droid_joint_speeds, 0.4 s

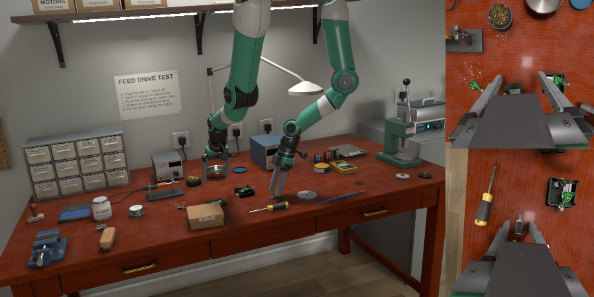R joints -24 -19 74 16 -39 -44, 144 -87 33, 19 28 -94, 84 -54 1, 43. L joints -29 16 51 0 -48 0, 349 8 87, 29 -16 -94, -48 -88 0, 80. Torso joints 556. Base. Camera -539 1006 601, 62 -73 -29, -78 -62 -8

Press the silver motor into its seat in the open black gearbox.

[-0.01, 0.06, -0.17, 0.04, 0.10, -0.04, 0.56, 0.00, 0.00, 0.00, 0.00, 0.00, 0.00, 0.00, 0.000, 0.000, 0.000, 0.000]
